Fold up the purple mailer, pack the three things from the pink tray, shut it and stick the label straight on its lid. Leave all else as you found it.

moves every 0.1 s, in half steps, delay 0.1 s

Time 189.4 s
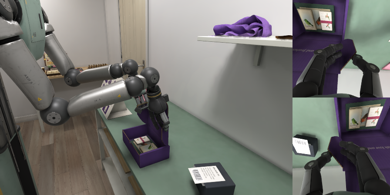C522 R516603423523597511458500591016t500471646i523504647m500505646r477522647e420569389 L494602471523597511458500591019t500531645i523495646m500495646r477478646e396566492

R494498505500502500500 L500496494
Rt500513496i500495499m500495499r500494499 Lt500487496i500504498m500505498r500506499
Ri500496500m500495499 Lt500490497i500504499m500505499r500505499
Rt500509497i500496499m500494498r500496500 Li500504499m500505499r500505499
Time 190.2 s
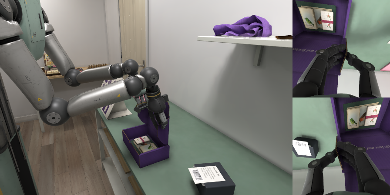C522 R516603423523597511462499593000t500485643i523498644m500501645r477509644e419569389 L494602470523597511455500589000t500516643i523503644m500500645r477491644e397566492

Rt500512495 Li500505499m500509497r500502500
Lt500488496r500502500
R497496503t500513495i500494497m500491496r500498500 L499496498t500487495m500509496r500502500
R497496503499496498500 L499496498501502498500m500509496
Lm500510496r500502500
R497496503
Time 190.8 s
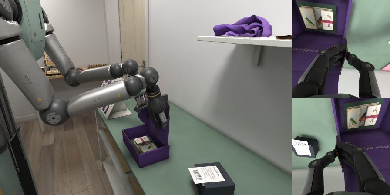C522 R516603423524597511462499592000t500485644i523497645m500501646r477506644e419569389 L494602470524597511455501589000t500516644i523503645m500500646r477494644e396566492

hold
hold
R488500505 L493500490
R475504507501498498500 L487504480501500498500
R469506506502496494500 L484506475502500494500
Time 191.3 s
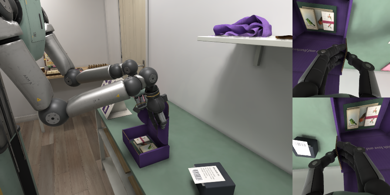C522 R514603424524596511462499592000t500484644i523498645m500500646r477506644e419569388 L494602469524597511455501589000t500517644i523503645m500501646r477495644e396566492

R468508503503496490500 L483506474505500491500t500485494i500507497m500508496
R463516498508498481500i500490495m500494497 L474512474509502484500
R460526493512498474500 L468520474512502474500t500485494i500510495m500507496
R457534490515496471500 L464528475513502468500
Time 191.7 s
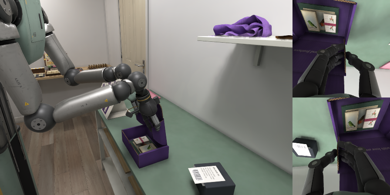C522 R508606423534593515462499592000t500483644i523500646m500499645r477506644e409572384 L489604464533593516454501589000t500518644i523500647m500502646r477495644e393567498

R459538490515496469500 L464532475513504468500i500511494m500505497
R465540492515496469500i500488494m500495498 L467536476513504470500
R472540496513496470500e432494439 L473536478512504472500
R476540497513496470500 L476538481512502472500i500513493e589428532
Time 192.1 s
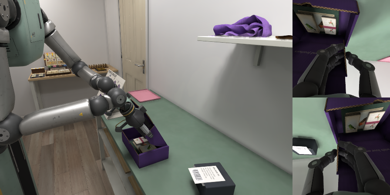C522 R502611420552582523461498592000t500483644i523501647m500499645r477506644e390574369 L483610461552582525455502589000t500518644i523499647m500502645r477495644e399559518

R476540497515496471500i500486493m500496499 L478540483512502472500
R478536498512496472500 L481536488512502474500
R485522502507496483500 L488522492506502485500
hold
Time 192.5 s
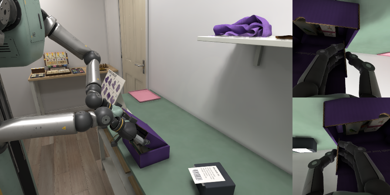C522 R498619418568566531461497592000t500483644i523501647m500499646r477506644e377571360 L479618459568566532455503589000t500518644i523499647m500502645r477495644e418544520

hold
R493500508 Li500514492m500504498
Rt500522490i500483490m500494497r500497499e495502517
R496500507t500523489i500482489m500493496r500496498e486502540
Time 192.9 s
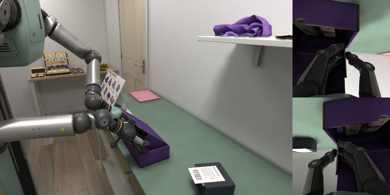C522 R498620418570564532461497592000t500482644i523501647m500499646r477506644e376571360 L478619459569564533455503589000t500518644i523499647m500502645r477495644e419543519

Ri500481489e482502553
Re481502559
R495500509e483502560
Rt500514494i500488494m500496498e487500550
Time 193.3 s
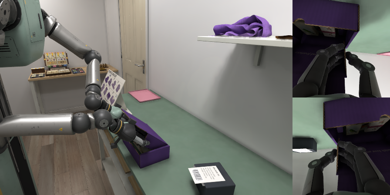C522 R498620417570564532461497592000t500483644i523501647m500498645r477503642e372571369 L478619459569564533455503589000t500518644i523499647m500502645r477495644e419543519

R493500508t500502499i500498499m500499500
R491500508t500499500i500501500m500501500r500501500 Lm500503499
hold
R493498502498498499500t500501500i500501500m500502500r500502501
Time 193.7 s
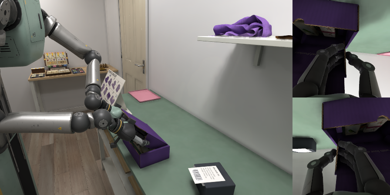C522 R497620418570564532460497592001t500480645i523502647m500499646r477502642e370571376 L478619459569564533455503589000t500518644i523499647m500502646r477495644e419543519

R491496502t500501499m500502500r500502500
R485494500t500499499i500504499m500505500r500505500 L499500496500502500500
R474486495t500494499i500510499m500511501r500511502
R465476485t500490499i500516500m500515501r500516504e466490494
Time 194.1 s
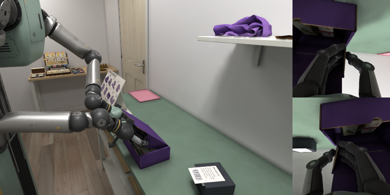C522 R495619418569564532460497592006t500477645i523503647m500501645r477505642e369571375 L478619459569564533455503589000t500517644i523501646m500501646r477495644e419543519

R461472478t500487499i500518500m500519501r500518504e461486491 Lm500506497
R468472468t500485498i500517500m500517500r500517502
R486478448t500488500i500517500m500518500r500515501
R507482433500500500500t500490500i500515500m500517500r500514500
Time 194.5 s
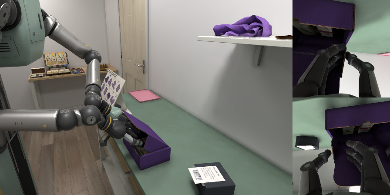C522 R488613412569564532460498591043t500462644i523524647m500523646r477527646e361568372 L478619459570564532456503590000t500516644i523502646m500500646r477495644e419543519

R527486420501504504500t500491501i500514500m500516500r500513500
R543484425502510513500t500490501i500513500m500514500r500512500e557516469
R555474441503522526500t500489500i500512500m500512500r500512500e584524497
R560460459506534537500t500488500i500512500m500512500r500512500e610528530
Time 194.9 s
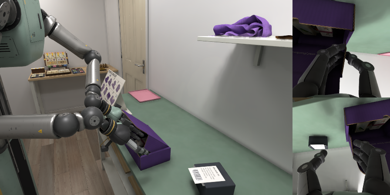C522 R495610396566569529466494594073t500451645i523541647m500541647r477542647e367569363 L478619459570564532456503590000t500516644i523502646m500500646r477495644e419543519

R558448481509544540500t500487500i500511500m500512500r500513500e628526583 L499500502
R549440502512550539500t500488500i500511500m500512500r500512500e628512633
R533432524517554536500t500488500i500511500m500511500r500511500e608494638
R516428544520558533500t500488500i500512500m500511500r500511500e579484594
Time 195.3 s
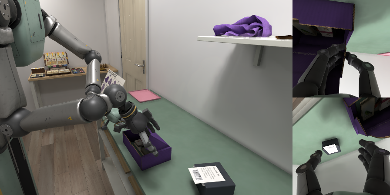C522 R506599392552584516502480598102t500437645i523555647m500556647r477557647e392574380 L478619458570564532456503590000t500516644i523502646m500500646r477495644e419543519

R504432557523560528500t500488499i500512499m500511500r500511500
R494440571525560522500t500488497i500511499m500509500 Lt500487495m500508496
R484452589524562517500t500491496i500509499m500507500r500508499
R479466602523558515500t500495498m500506500r500505500
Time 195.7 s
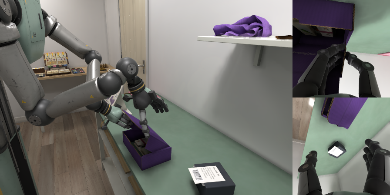C522 R507586406540591511549469582126t500423644i523570646m500569647r477570647e404571393 L478619458570564532456503590000t500516644i523502646m500500646r477495644e419543519

R474484609524550511500t500498499
R472498609524542509500t500501501
R470514602521532506500t500502501
R473522586518522503500t500503502
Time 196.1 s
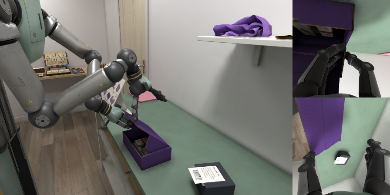C522 R503583426536592511575464556126t500420642i523574646m500574647r477574647e409571389 L478619459570564532456503590000t500516644i523502646m500500646r477495644e419543519

R471528556515512500500
R475524528511506499500t500503502
R485512510
hold
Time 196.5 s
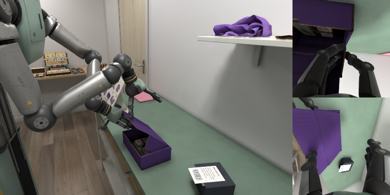C522 R497588440537591516581460543126t500424645i523574646m500574647r477574647e408572385 L478619459570564532456503590000t500515644i523502646m500500646r477495644e419543519

hold
Rt500498499 L498498499t500489496i500510494
L497498497t500496499i500504498m500503499
Lt500501500i500499500m500499500
Rt500497498 L497496497r500499500
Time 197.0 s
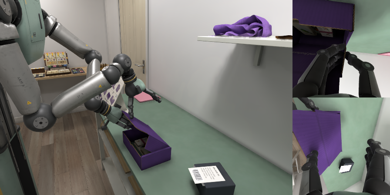C522 R497589440537592516581460543126t500426646i523574646m500574647r477574647e408572385 L478619459570564532456503590000t500516644i523501646m500500647r477495644e420542518

L493494494i500499500m500499500r500498500
Rt500496498 L488492492t500500499
L477484487t500501499i500498500m500498500r500497500
L465476486t500506500i500492500m500493500r500493501
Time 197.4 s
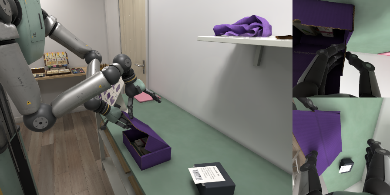C522 R497589440537591516581460543126t500425645i523574646m500574647r477574647e408572385 L477618458570564532456503590002t500518644i523500646m500499647r477494644e420543518

L454472485t500511500i500486500m500486500r500488502
L451474496t500514501i500480501m500483500r500485503
L448478522t500513501m500481500r500485502
L446484551t500512501i500482501m500483500r500486501
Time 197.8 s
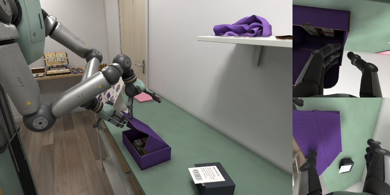C522 R497589440537591517581459542126t500424645i523574646m500574647r477574647e408572384 L470614455570564532456503590018t500525644i523491646m500490647r477485645e421541519

L447490574t500507500m500488500r500491500
L453496588t500503500m500493500
L470502589492492498500t500499500
L492506579482484497500
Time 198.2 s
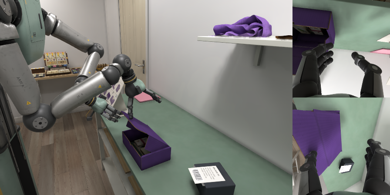C522 R497589440537591517581459542126t500424644i523574646m500574647r477574647e408572384 L458611470570564532456503590049t500537645i523471647m500470647r477470647e421532531

L514506558469472493500t500497500
L529504538457462490500t500497500
Rt500499500 L538502528450456487500t500497500
L539502524448456487500
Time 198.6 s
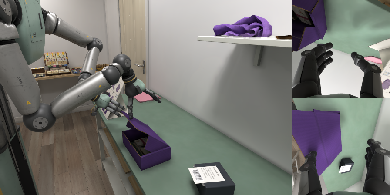C522 R497589440537591517581459543126t500424644i523574646m500574647r477574647e408572385 L460612484567568530440525576048t500535645i523470647m500469647r477469647e416527542

L539502524448456487500t500498500
L540500526448456487500
L542500529448456487500
L540502526448456487500
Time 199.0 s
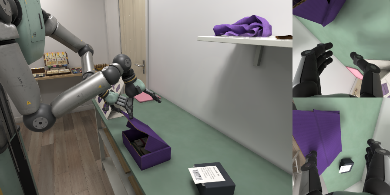C522 R497589440537591517581459543126t500424645i523574646m500574647r477574647e408572385 L469613489564573524424555535046t500533645i523469647m500469647r477469647e396538550

L540504526448456487500e423548486
Rt500499500 L540502526450458485500
L543504525450458487500
L550508523449462489500
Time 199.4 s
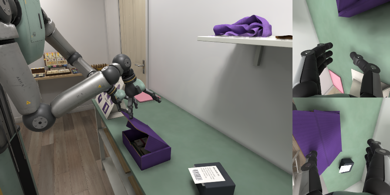C522 R496589440537591517581459543126t500424645i523574646m500574647r477574647e408572384 L477614494564575517425566491046t500533645i523469647m500469647r477469647e378549547

Rt500500499 L573514521454474493500
R497502497 L599524518457488498500e536528454
R498514487498500506500 L617534513460498501500e574514453
R496530478494502513500 L627538506463506504500
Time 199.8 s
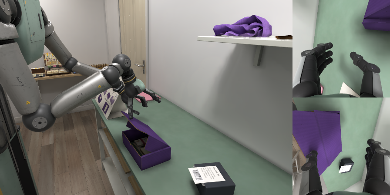C522 R496589440537591517581459542126t500425645i523574646m500574647r477574647e408572384 L494618499566575502436557448046t500533645i523469647m500469647r477469647e377556539

R486544475495500511500 L616538482470508504500
R478552475496500505500t500498499 L599536452479506502500
R469556476 L577536421490504499500
R466560480500500500500 L560534401
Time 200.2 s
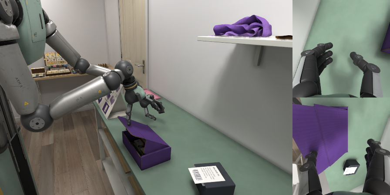C522 R494598436530594513584467543126t500425645i523574646m500574647r477574647e404573384 L519628496563575482433541439046t500533645i523469647m500469647r477469647e399556525

R472564483 L542532400502500499500
R477566487 L529526406
R482566491503500505500 L514522423
R487566496504500509500 L503518434
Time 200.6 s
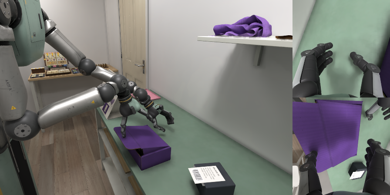C522 R488612432530594513584467543126t500425645i523574646m500574647r477574647e399574373 L530635475563575481433541438046t500533645i523469647m500469647r477469647e413553506

R488556499506498502500 L490510455
R492544500507498492500t500498500 L483504474
R494538500506500487500 L485502487
R496536501506502487500
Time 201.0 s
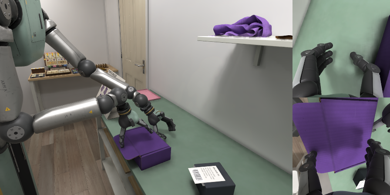C522 R486624432528595516585468543126t500424644i523574646m500574647r477574647e397574370 L530638465564575481433542439046t500533645i523469647m500469647r477469647e414554498

R498534499508500486500t500504502 L498498499
R498532499508500486500t500507503e509490446
R494534498508500488500t500508503m500499500
R496528499505500489500t500508503
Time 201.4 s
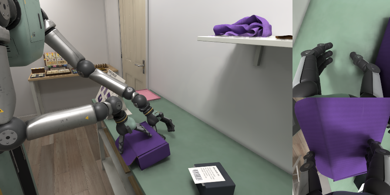C522 R485631431536591520581459541126t500419643i523574646m500575647r477575646e398572359 L528638464564575481433542439046t500533645i523469647m500469647r477469647e414554498

R500516500t500507503r500498500
R504504501501500498500t500507503i500499501m500497501r500497501
R510490507499500504500t500507503m500499500r500499500 Lt500501499
R516486511498500508500
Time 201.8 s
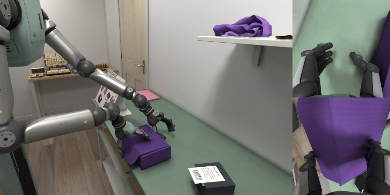C522 R485635431539589521580455540126t500422644i523574646m500574646r477574646e399571355 L529638464564575481433542439045t500531645i523469647m500469647r477469647e414554498

R523480513495502509500t500508503 Lt500502499
R525476514495502511500t500509504 Lt500504500
R521472512494500513500t500510505m500499501
R517470513494500513500t500510505r500499501 Lt500505500
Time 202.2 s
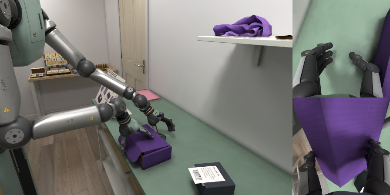C522 R488633432534592518583462542126t500421643i523575646m500574646r477574646e401573364 L529638465564575482433542439043t500530644i523469647m500469647r477469647e414554498

R517466513492500512500t500509504 Lt500505500
R516466511493500510500
R516468509496502507500
R512470508499502504500r500501500
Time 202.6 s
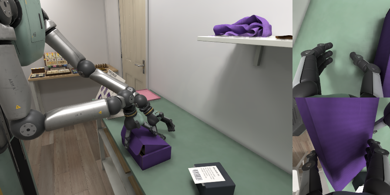C522 R491627434523596513586473544126t500426646i523574647m500574647r477574647e404573376 L529638464564575481433542439046t500533645i523469647m500469647r477469647e414554498

R516472509m500501500
R518476511501500496500t500504501
R518482511505500491500
R514484508506500487500t500503501r500499500
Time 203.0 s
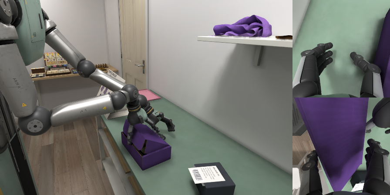C522 R494623436522597513586475544126t500427646i523574647m500575647r477575647e407573380 L529638464564575481433542439047t500533645i523469647m500469647r477469647e414554498

R507482504506502485500t500502501
R499480502509502484500 Lt500502501
R498486501507500490500t500502501 Lt500501501
hold
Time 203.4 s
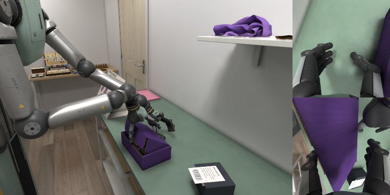C522 R496620437531593517584465542126t500426646i523574647m500575647r477574647e406573374 L529638464564575481433542439047t500534645i523469647m500469647r477469647e414555498

Rt500502500
Rt500502500
Ri500500499m500502498r500501498 Lt500500499
Ri500494502m500496501r500494502
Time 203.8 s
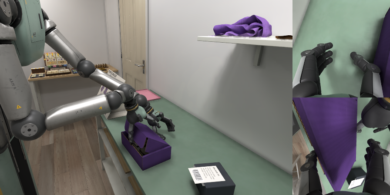C522 R496620437532593518583463542126t500426645i523574647m500575647r477574647e405573373 L528638464564575481433542439047t500534646i523469647m500469647r477469647e414554498

Rt500502501i500485505m500485505r500485505
Ri500485504m500485505r500485504
Ri500484504m500484504r500484504 Lt500501500
Ri500484503m500484503r500484503
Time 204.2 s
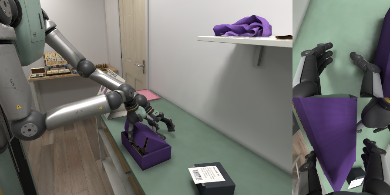C522 R496620437532593518583463542122t500425645i523562650m500564650r477562650e405573373 L529638464564575481433542439046t500533645i523469647m500469647r477469647e414554498

Ri500484502m500484502r500484502
Ri500484501m500484501r500484501
Ri500484500m500484500r500484500
Ri500484499m500484499r500484499
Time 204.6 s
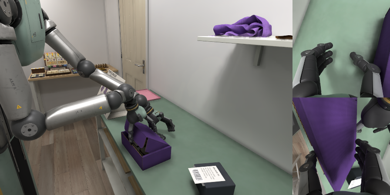C522 R496620437532593518583463542103t500424645i523543653m500545653r477543653e405573373 L529638464564575481433542439046t500533645i523469647m500469647r477469647e414554498

Ri500484499m500484499r500484499
Ri500485498m500485498r500485498
Ri500485497m500485497r500485497
Ri500485496m500485496r500485496
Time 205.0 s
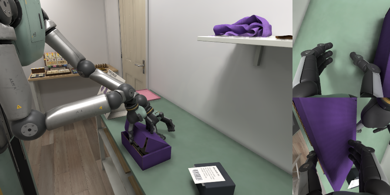C522 R496620437532593518583463542086t500424644i523527652m500528652r477527652e405573374 L529638464564575481433542439046t500533645i523469647m500469647r477469647e414554498

Ri500485496m500485496r500485496
Ri500485495m500485495r500485495 Lt500500501
Ri500486495m500486495r500486495 Lt500499500
Ri500487494m500486494r500486494 Lt500499500
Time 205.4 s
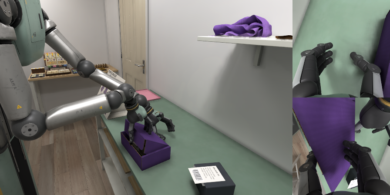C522 R497619437533593518583463542070t500423644i523511648m500512648r477513649e405573373 L528638464564575481433542439047t500533645i523469647m500469647r477469647e413555498

Ri500490495m500488494r500487494
hold
hold
R494502498499496502500i500509503m500508503r500506502
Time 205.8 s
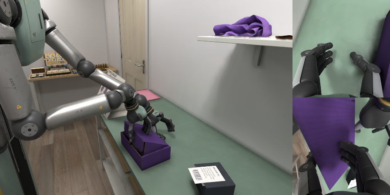C522 R497619437533593518583462542061t500423644i523501644m500502644r477503645e405573373 L528638464564575481433542439046t500533645i523469647m500469647r477469647e413555498

R488504497497492503500i500514505m500514505r500512504
R488508497496492507500i500514505m500514505r500513504
R492510498495496511500i500505502m500513504r500512503
R494512498492498514500i500498499m500501500r500505501
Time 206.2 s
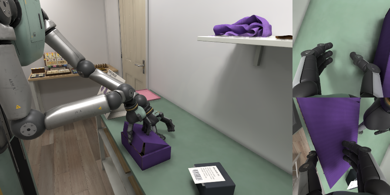C522 R495620436529594518582465546071t500424644i523512648m500513648r477513648e404573376 L528638464564575481433542439046t500533645i523469647m500469647r477469647e413555498

R493516496489498516500i500490496m500493498r500496499
R489524495488500519500t500502501i500489497m500491498r500492498
R488534492485500523500t500503501m500487496r500489497
R484544489485498523500r500487496
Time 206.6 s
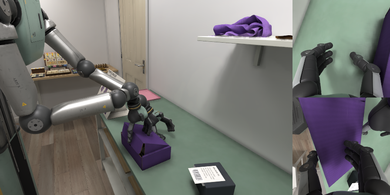C522 R494621436520597514585476548074t500424645i523515648m500516649r477517649e407572383 L528638464564575481433542439046t500533645i523469647m500469647r477469647e414554498

R481552488485500523500
R479558488485500523500
R477564485488500519500
R473566484
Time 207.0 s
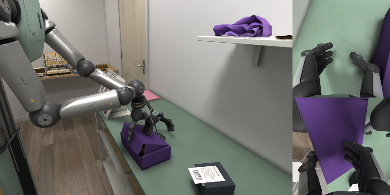C522 R495621437511599508586486549073t500423644i523513647m500514647r477514648e412571389 L528638464564575481433542439046t500532645i523469647m500469647r477469647e414554498

R501500498500500500500 L501500498
Rm500496499r500496499
Rm500497499r500498499
hold
